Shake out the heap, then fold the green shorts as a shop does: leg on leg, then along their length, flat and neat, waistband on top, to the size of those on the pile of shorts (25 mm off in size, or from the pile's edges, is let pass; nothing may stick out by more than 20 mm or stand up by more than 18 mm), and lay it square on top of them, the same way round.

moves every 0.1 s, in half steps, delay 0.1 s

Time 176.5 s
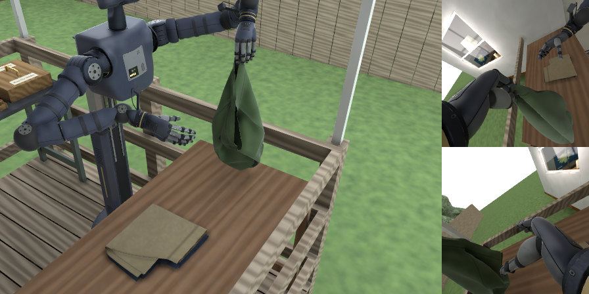C536 R470700556580536547551500414096t515488623i521605624m503606625r488607622l472603603e345691526 L519657606498599488512512599000t515444618i522439626m502442626r487449621l472447610e512651702

R498498495 L484496505500490500500
R499498493498502504500 L486496506500490500500
R498500495 L486498506500488500500e496490516
R498498495498502504500 L486498506500488500500
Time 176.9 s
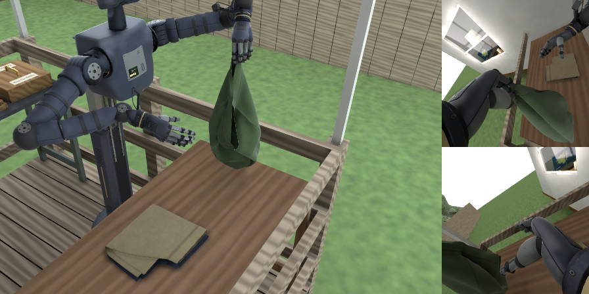C536 R470700555580538546549500413096t515488623i521605624m503606625r488607622l472603603e345690525 L516657607499599489503511599000t515444618i522439627m502442626r487449621l472447610e511649705

R498498495498502504500 L484496505500488500500
R498498495498502504500 L484496505500488500500
R497500492498502504500 L487498504502488501500
R499498493498502504500 L487498504503488499500
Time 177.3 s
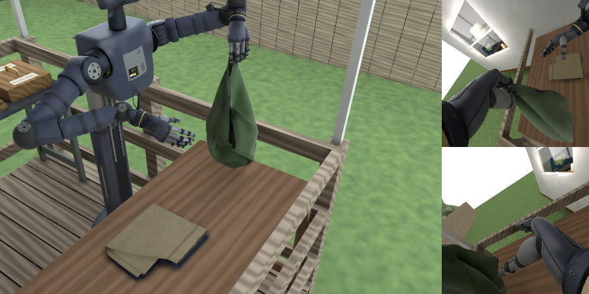C536 R470700553580541544548500412096t515488623i521605624m503606625r488607622l472603603e345689525 L513657608500599489494511599000t515444618i522439627m502442626r487449621l472447610e510648708

R498498495498502504500 L485498503501486498500
R498500495498502504500 L484498505500486500500
R498500495498502504500 L484498505500488500500
R499498493498502504500 L486498506500488500500
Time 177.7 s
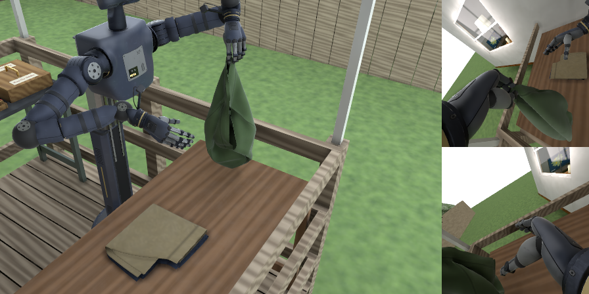C536 R470701552579543542547501412096t515488623i521605624m503606625r488607622l472603603e345688524 L510658609501599490484510598000t515444618i522439627m502442626r487449621l472447610e510647709

R499498493497502505500 L487498504502486501500
R499500493497502505500 L485498503502486501500
R498500495496502503500 L485500503501486498500
R498500495498502504500 L485500503501486498500
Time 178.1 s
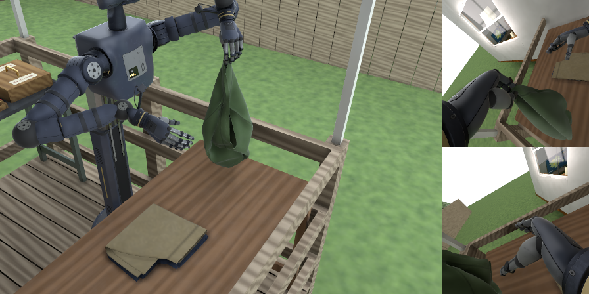C536 R469701550579547540545501411096t515488623i521605624m503606625r488607622l472603603e346688524 L507658609502600491474510596000t515444618i522439627m502442626r487449621l472447610e509645710

R498498495498502504500 L484498505502486501500
R501498494495502504500 L485498503502486501500
R501500494494494503500 L487500504501488498500
R500500491493484501500 L487500504500488500500
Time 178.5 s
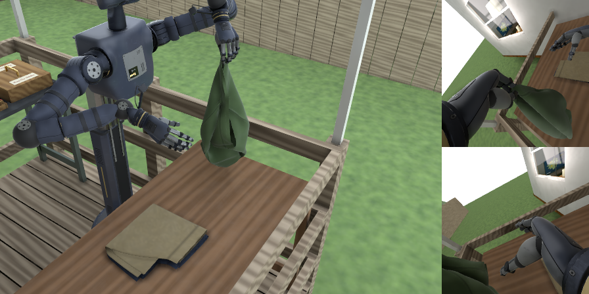C536 R469702549577550539545499411096t515488623i521605624m503606625r488607622l472603603e346687524 L503659610503600492464509593000t515444618i522439627m502442626r487449621l472447610e509643710

R498500490489480499500 L485500503502488501500
R500500491488480501500 L483500502502488501500
R500502491488480501500 L483502502500488500500e496486500
R500502491490482502500 L487502504500488500500
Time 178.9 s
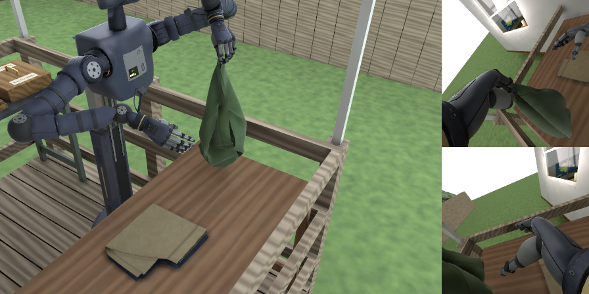C536 R469703547571554545557493418096t515488623i521605624m503606625r488607622l472603603e343680523 L500660611504600493456508590000t515444618i522439627m502442626r487449621l472447610e508640710

R500500496495490502500 L492500503
R501498498498496499500
R500498500
hold
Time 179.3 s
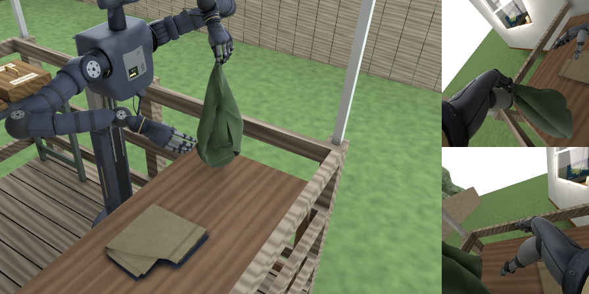C536 R469703546568555548563490423096t515488623i521605624m503606625r488607622l472603603e343678523 L499661611504600493452508588000t515444618i522439627m502442626r487449621l472447610e508640710

hold
R499500497495492502500 L492500503500494500500
R499502493490482502500 L485504503502490501500
R500502491488480501500 L483504502502488501500
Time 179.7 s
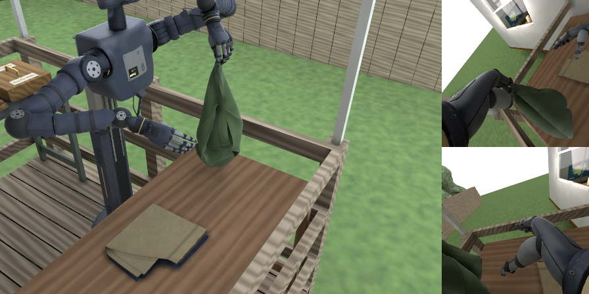C536 R469704546565557550567489426096t515488623i521605624m503606625r488607622l472603603e343676523 L498661612504600494450507586000t515444618i522439627m502442626r487449621l472447610e508639709

R500504491488480501500 L484504501500488500500
R501504489488478501500 L483508502500488500500
R501502489488478501500 L483508502502488501500
R502504492488480501500 L485508503502488501500
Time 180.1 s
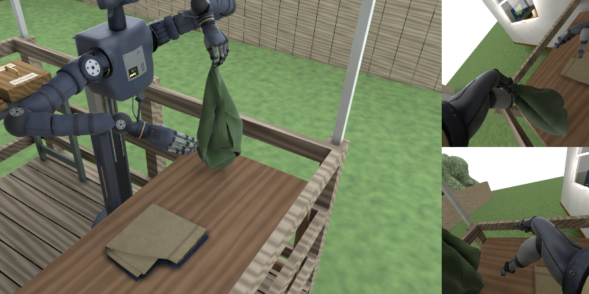C536 R469705544556562554577483439096t515488623i521605624m503606625r488607622l472603603e344675522 L494664612504600494442507582000t515444618i522439627m502442626r487449621l472447610e507637707

R502504492488480501500 L486508502502488501500
R502504492488478501500 L486510502502486501500
R501506494488478501500 L486510502500486500500
R501506494487478500500 L488510501500488500500
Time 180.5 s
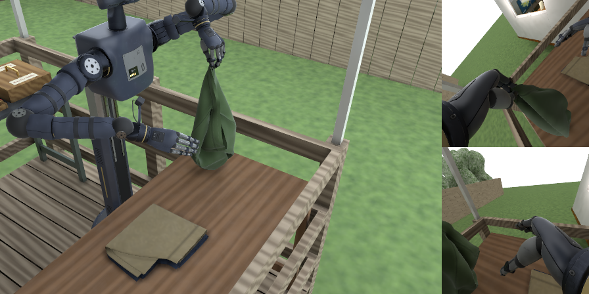C536 R469707542547567557586479454096t515488623i521605624m503606625r488607622l472603603e346678522 L491666612503600496435505576000t515444618i522439627m502442626r487449621l472447610e507636705

R503506495487478500500 L488510501502488501500
R505506496488478501500 L488512501502488501500
R505506496488476501500 L491512500502488501500
R503506495488476501500 L493512501502486501500
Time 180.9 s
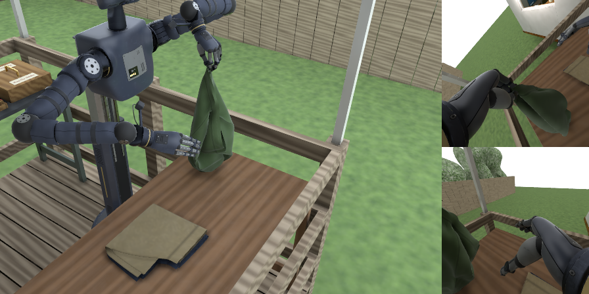C536 R470709541537573558593476471096t515488623i521605624m503606625r488607622l472603603e350683521 L489670612503600497428505569000t515444618i521439627m502442626r487449621l472447610e507635702

R502508496488478501500e524516497 L493512501500486500500
R504506497487480500500 L494514499500488500500
R505506498487480500500 L496514498502488501500
R505508498490486502500 L498516499
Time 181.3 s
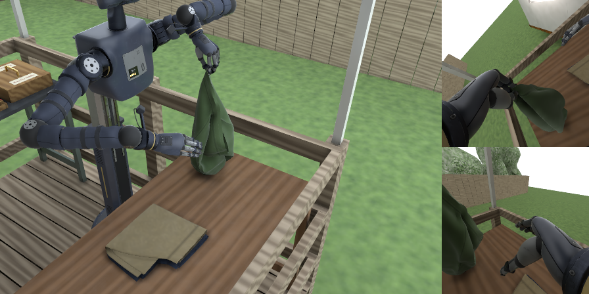C536 R470711540527578556596474489096t515488623i521605624m503606625r488607622l472603603e356687521 L487673612503600498422504562000t515444618i521439626m502442626r487449621l472447610e507634698

R505508498492496503500 L501518498500496500500
R505508498492500503500 L502520496500498500500e502504496
R504508500491500500500 L504522497502498501500
R504510500491500500500 L505524496i498528487
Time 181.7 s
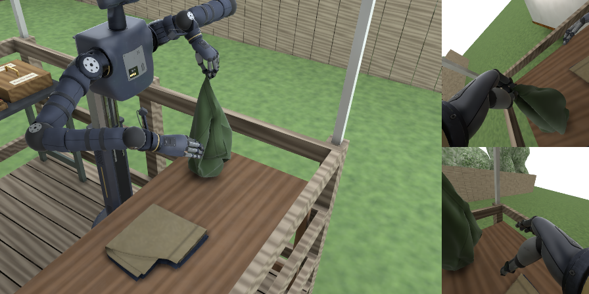C536 R471714539524582552597475495096t515488623i521605624m503606625r488607622l472603603e358688521 L488678611503600499420503559000t515444618i521439627m502442626r487449621l472447610e507635697

R505512498492498503500 L506526492500498500500
R505512498492498503500 L509528491
R505512498492500503500 L511530492500498500500
R507510499492500503500 L510530494
